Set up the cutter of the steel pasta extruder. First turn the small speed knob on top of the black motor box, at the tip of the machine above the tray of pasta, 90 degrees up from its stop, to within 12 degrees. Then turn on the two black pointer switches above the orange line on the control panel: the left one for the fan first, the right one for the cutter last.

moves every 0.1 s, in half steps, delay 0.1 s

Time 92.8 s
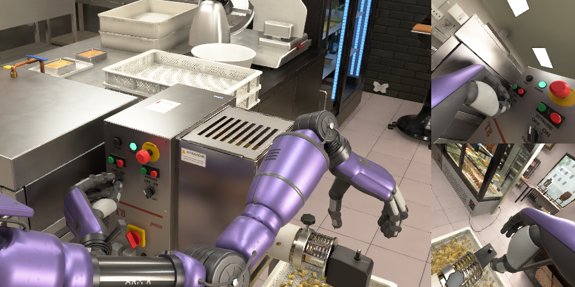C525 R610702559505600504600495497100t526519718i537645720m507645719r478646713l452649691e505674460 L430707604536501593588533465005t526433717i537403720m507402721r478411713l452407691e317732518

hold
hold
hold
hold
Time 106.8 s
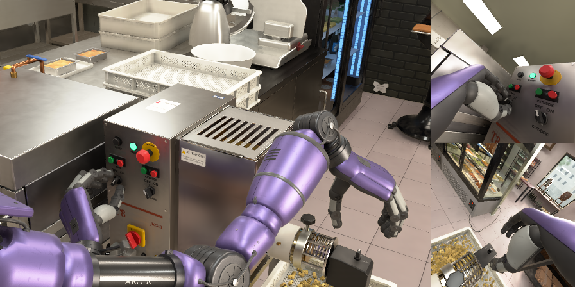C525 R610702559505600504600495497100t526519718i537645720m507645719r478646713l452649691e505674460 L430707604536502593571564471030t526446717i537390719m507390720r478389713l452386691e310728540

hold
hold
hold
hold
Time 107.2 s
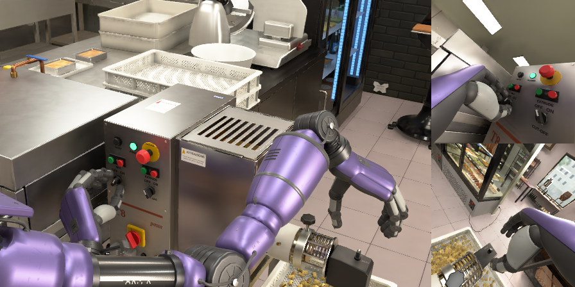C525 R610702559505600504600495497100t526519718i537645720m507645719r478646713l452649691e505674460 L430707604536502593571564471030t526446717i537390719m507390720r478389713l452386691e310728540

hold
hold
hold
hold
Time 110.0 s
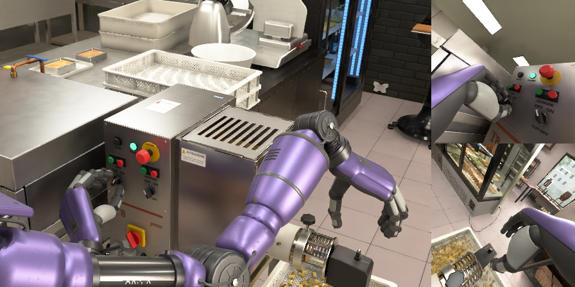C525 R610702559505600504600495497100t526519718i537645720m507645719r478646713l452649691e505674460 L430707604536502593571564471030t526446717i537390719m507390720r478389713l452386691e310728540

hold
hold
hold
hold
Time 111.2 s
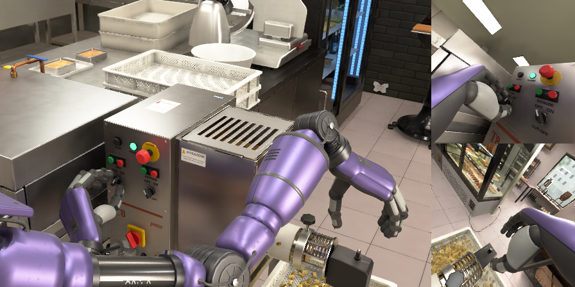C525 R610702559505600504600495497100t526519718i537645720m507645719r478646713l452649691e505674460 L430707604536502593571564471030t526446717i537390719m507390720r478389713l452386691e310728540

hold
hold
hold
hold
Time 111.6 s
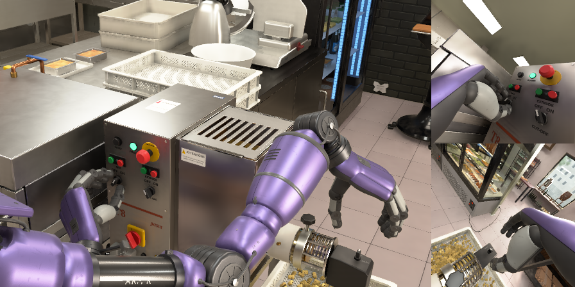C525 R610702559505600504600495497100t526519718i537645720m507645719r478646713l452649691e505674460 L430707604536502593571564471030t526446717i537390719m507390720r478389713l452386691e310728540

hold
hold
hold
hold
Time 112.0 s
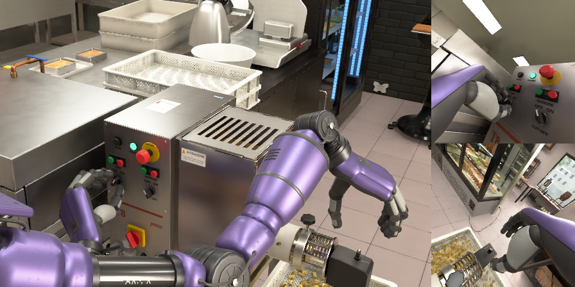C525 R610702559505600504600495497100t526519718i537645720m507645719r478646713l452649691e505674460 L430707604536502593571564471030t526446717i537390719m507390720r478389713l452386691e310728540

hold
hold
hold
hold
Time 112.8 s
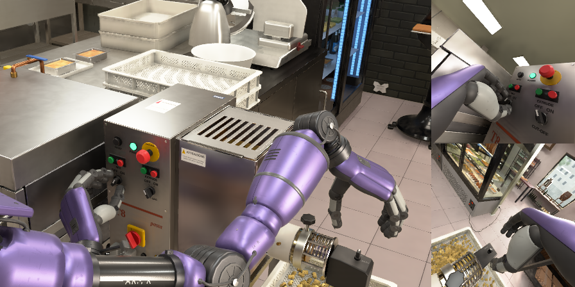C525 R610702559505600504600495497100t526519718i537645720m507645719r478646713l452649691e505674460 L430707604536502593571564471030t526446717i537390719m507390720r478389713l452386691e310728540

hold
hold
hold
hold
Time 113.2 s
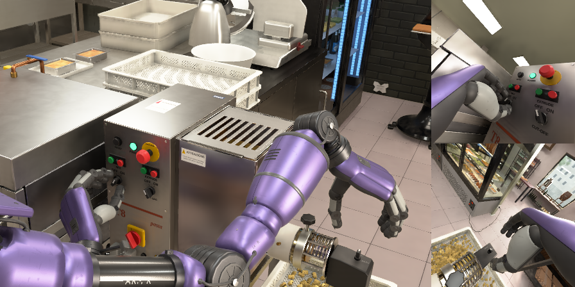C525 R610702559505600504600495497100t526519718i537645720m507645719r478646713l452649691e505674460 L430707604536502593571564471030t526446717i537390719m507390720r478389713l452386691e310728540

hold
hold
hold
hold
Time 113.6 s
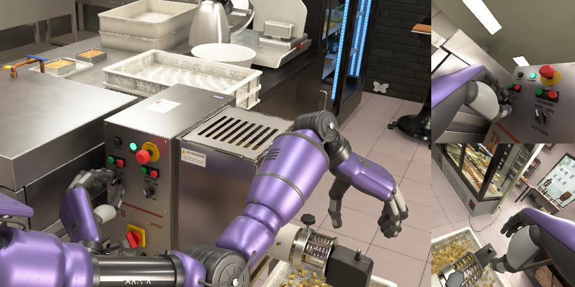C525 R610702559505600504600495497100t526519718i537644720m507645719r478646713l452649691e505674460 L430707604536502593571564471030t526446717i537390719m507390720r478389713l452386691e310728540

hold
hold
hold
hold
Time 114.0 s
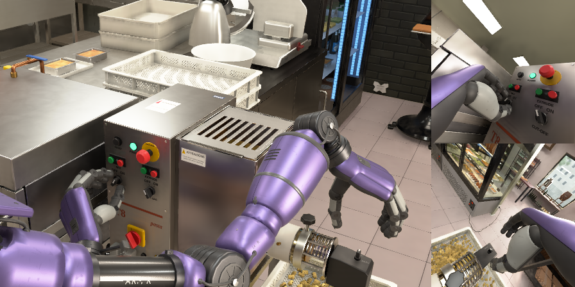C525 R610702559505600504600495497100t526519718i537645720m507645719r478646713l452649691e505674460 L430707604536502593571564471030t526446717i537390719m507390720r478389713l452386691e310728540

L490496485496502487500e512494505
L484496472488504472500e516490510
L483496461484504468500e522486509
L489496454484502468500e528490493
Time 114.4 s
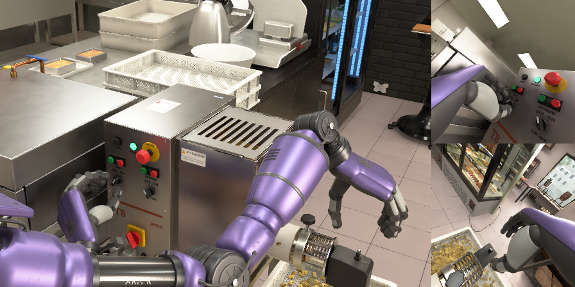C525 R610702559505600504600495497100t526519718i537644720m507645719r478646713l452649691e505674460 L428707600539502592579552466030t526446717i537390719m507390720r478389713l452386691e311728541

L504496449484502468500e536500464
L519496448484502468500e544504440
L536496451484502468500e557496434
L548498454482502469500e566486439
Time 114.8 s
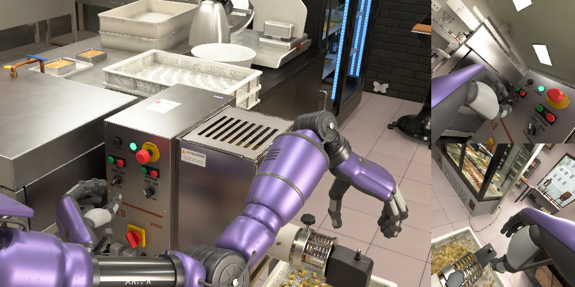C525 R610702559505600504600495497100t526519718i537645720m507645719r478646713l452649691e505674460 L432707588542502591588522458030t526446717i537390719m507390720r478389713l452386691e319728531

L557498461482504469500e571478454
L558498469482504469500e567472469
L556496481482506469500e559468484
L551496490480508470500e547466501
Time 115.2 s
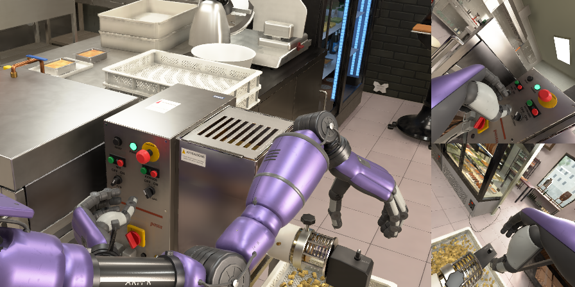C525 R610702559506600504600495497100t526519718i537644720m507645719r478646713l452649691e505674460 L443707582543500590590496457030t526446717i537390719m507390720r478389713l452386691e330724523

L541496502480508470500e536468518
L534496514480510470500t500496500i500503500m500505499r500505500l500504500e525472532
L529498526481510471500i500504500m500506499l500505500e513474545
L522498531481508471500t500496500i500504500m500506500r500505500l500505500e508474552
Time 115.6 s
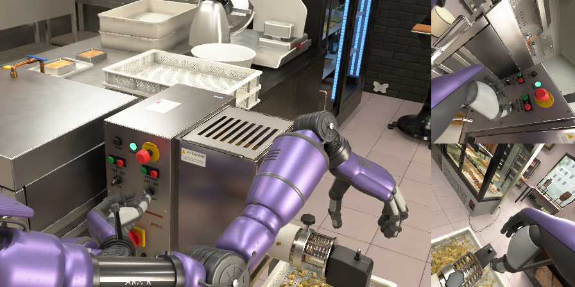C525 R610702559506600504600495497100t526519718i537645720m507645719r478646713l452649691e505674460 L453706583546499589584468456026t526444717i537391719m507392719r478392713l452388691e339717525

L516496528484508477500t500496500i500504500m500504500r500505500l500505500e503476552
L512496523488508486500i500504500m500505500r500505500l500505500e502480546
L504498513493504495500t500497500i500504500m500505500r500506500l500505500e502486530
L498498505498502501500t500496500i500504500m500505500r500506500l500505500e502490517
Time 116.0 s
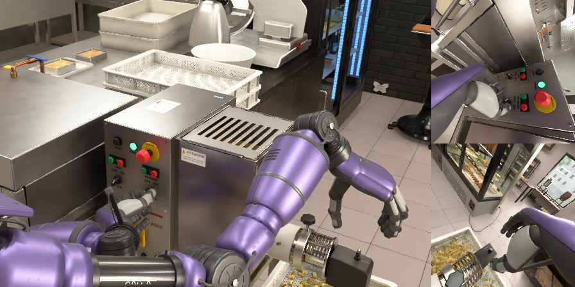C525 R610702559505600504600495497100t526519718i537645720m507645719r478646713l452649691e505674460 L457707589549499587575450457016t526439717i537397719m507399719r478399713l452395691e340712534

L497496499504502512500t500496500i500504500m500505500r500506500l500505500e506484521
L499496498512502523500t500496500i500504500m501500500r500506500l500505500
L500496500520502537500t500496500i501500500l500505500e509492500
L500496500528500547500t499500500i500501500m500502500e505502484
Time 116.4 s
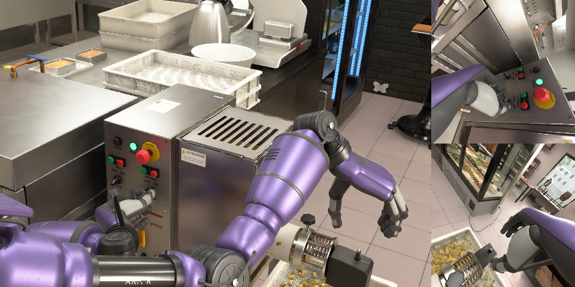C525 R610702559505600504600495497100t526519718i537645720m507645719r478646713l452649691e505674460 L457707589550500587580462454009t527435718i537399720m507402720r478406713l451401691e341710538

L500496500533498553500t500493498i500506498m500505499e507504479
L502498499535496556500t501484494i499513496m500507497e509502482
L504498498535492556500t502477492i499515495m500506497e510498484
L503498496535490556500e511498486
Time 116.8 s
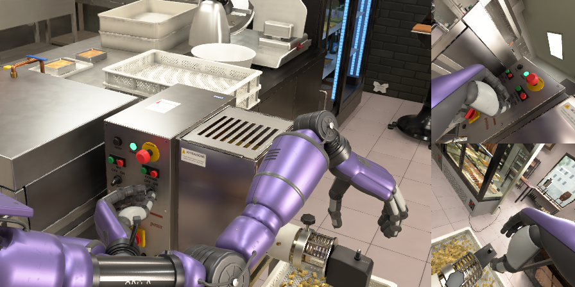C525 R610702559505600504600495497100t526519718i537645720m507645719r478646713l452649691e505674460 L457707589548501588587510452006t527434717i537400720m507404719r478407713l451404691e341711535

L503498496530490552500i499515495m501507497
L501496497525490546500e506496495
L501496497519492538500
L501496497513496527500
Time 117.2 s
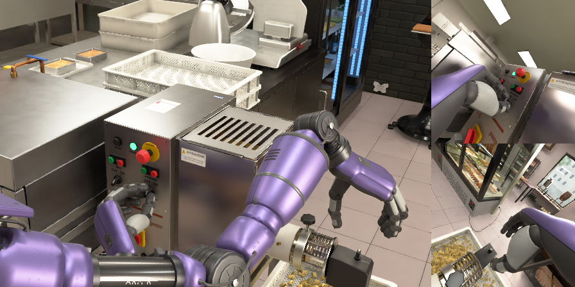C525 R610702559505600504600495497100t526519718i537645720m507645719r478646713l452649691e505674460 L457707589540501592578552466005t526433717i537400720m507403720r478407713l451404691e342711534

L499496498508498516500
L499496498506498508500t502484495i499511496m500507497
Lt500494498i500504499m500502499
Lt500501500i500499500m500498500r500499500l500499500
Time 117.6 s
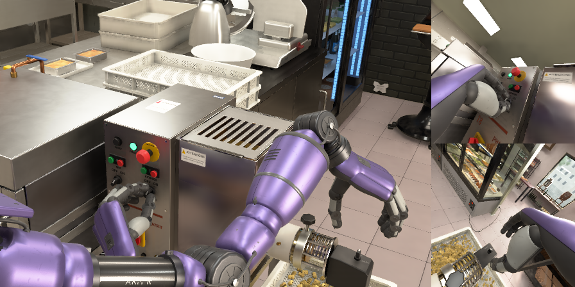C525 R610702559505600504600495497100t526519718i537644720m507645719r478646713l452649691e505674460 L457707589537500593572563471005t526433717i537400720m507404720r478407713l451404691e341711535

Lt500502500i500498500m500497500r500497500l500497500
Lt500503500i500497500m500496500r500496500l500496500
Lt500503500i500496500m500495500r500495500l500495500
Lt500511500i500491500m500489500r500484500l501489500
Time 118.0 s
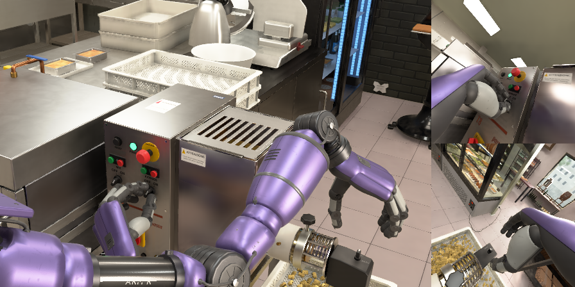C525 R610702559505600504600495497100t526519718i537645720m507645719r478646713l452649691e505674460 L457706589537500593572563471012t526437717i537397720m507400720r478404713l452400691e342711535

Lt500509501i500494500r500489499l500489500
Lr500490500l500489500
hold
hold
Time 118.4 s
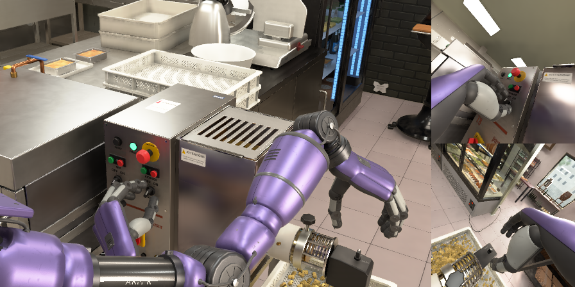C525 R610702559505600504600495497100t526519718i537645720m507645719r478646713l452649691e505674460 L457706589537500593572563471030t526446718i537390720m507390720r478390713l452387691e342711535

hold
hold
hold
L498498496t500503500i500497500m500498500r500497500l500497500
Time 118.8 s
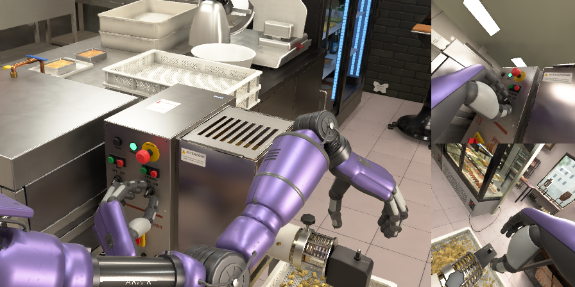C525 R610702559505600504600495497100t526519718i537645720m507645719r478646713l452649691e505674460 L457707589537500593572563471030t526446718i537390720m507390720r478389713l452386691e342711535

L495498489t500511500i500489500m500489500r500489500l500489500
L491496482t500519499i500482499m500484499r500486500l500482500e498508483
L488496470500502500500t500524500i500480500m500478500r501485500l501480500e492516479
L484498459500504500500t500524500i500476500m500477500r500478500l501480500e488518477
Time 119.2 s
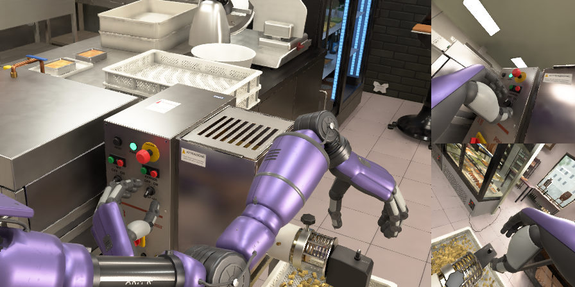C525 R610702559505600504600495497100t526519718i537645720m507645719r478646713l452649691e505674460 L456707585538501593572563470066t526465718i537372719m507372719r478374713l452367691e339714534

L483502448502506499500m500482500e486520476
L483504444502506499500r500486500l500492500e486520476
L483506444502506499500r500494500l499495500e488520475
L486504449504506498500
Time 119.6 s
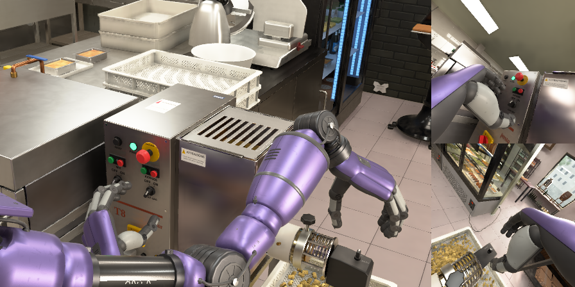C525 R610702559505600504600495497100t526519718i537645720m507645719r478646713l452649691e505674460 L453708575542502591570563467099t526480718i537356720m507355719r478356713l452353691e335718531

L490504458504506498500
L494502470
L496500484
hold
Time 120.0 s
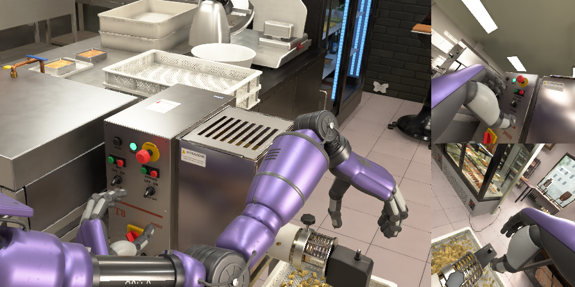C525 R610702559505600504600495497100t526519718i537644720m507645719r478646713l452649691e505674460 L451709567545501589569563465100t526481718i537356720m507355719r478354713l452351691e332721528

hold
hold
hold
hold
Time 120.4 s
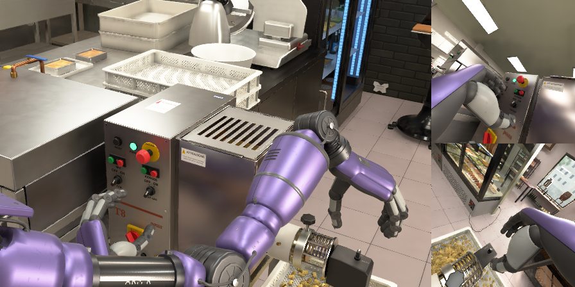C525 R610702559505600504600495497100t526519718i537644720m507645719r478646713l452649691e505674460 L452709567545500589569563465100t526481718i537356720m507355719r478354713l452351691e332721527

hold
hold
hold
hold
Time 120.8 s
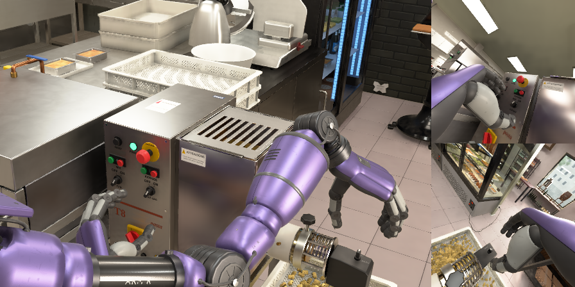C525 R610702559505600504600495497100t526519718i537645720m507645719r478646713l452649691e505674460 L452709567545500589569563465100t526481718i537356720m507355719r478354713l452351691e332721527

hold
hold
hold
hold
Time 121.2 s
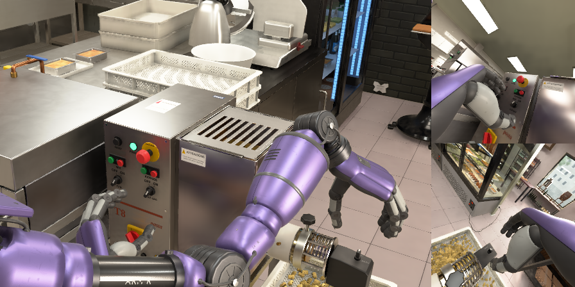C525 R610702559505600504600495497100t526519718i537645720m507645719r478646713l452649691e505674460 L452709567545500589569563465100t526481718i537356720m507355719r478354713l452351691e332721527

hold
hold
hold
hold
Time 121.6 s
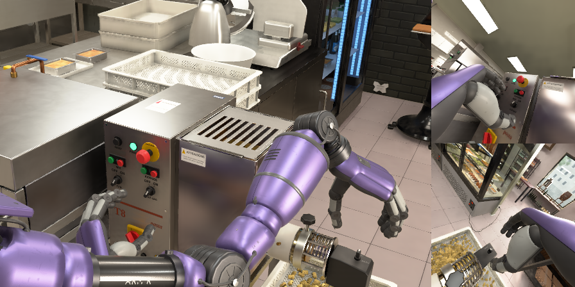C525 R610702559505600504600495497100t526519718i537645720m507645719r478646713l452649691e505674460 L452709567545500589569563465100t526481718i537356720m507355719r478354713l452351691e332721527

hold
hold
hold
hold
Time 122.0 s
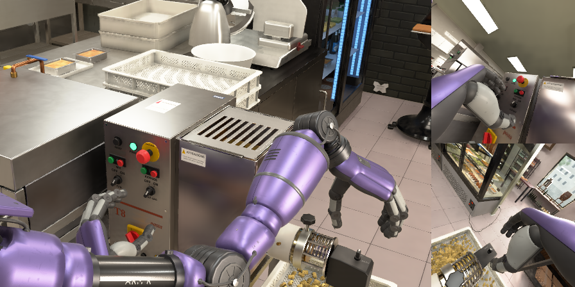C525 R610702559505600504600495497100t526519718i537645720m507645719r478646713l452649691e505674460 L452709567545500589569563465100t526481718i537356720m507355719r478354713l452351691e332721527

hold
hold
hold
hold
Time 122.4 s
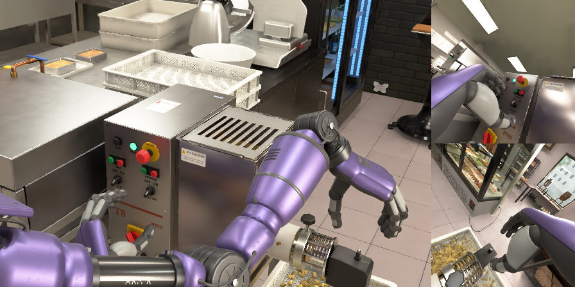C525 R610702559505600504600495497100t526519718i537645720m507645719r478646713l452649691e505674460 L452709567545500589569563465100t526481718i537356720m507355719r478354713l452351691e332721527

hold
hold
hold
hold
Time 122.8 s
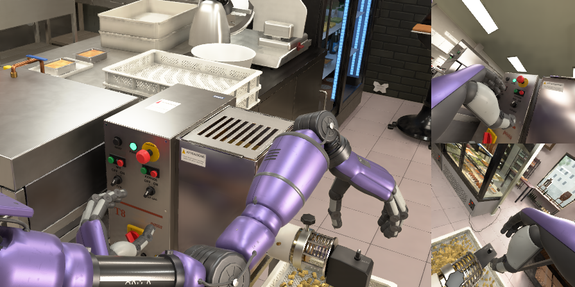C525 R610702559505600504600495497100t526519718i537645720m507645719r478646713l452649691e505674460 L452709567545500589569563465100t526481718i537356720m507355719r478354713l452351691e332721527

done
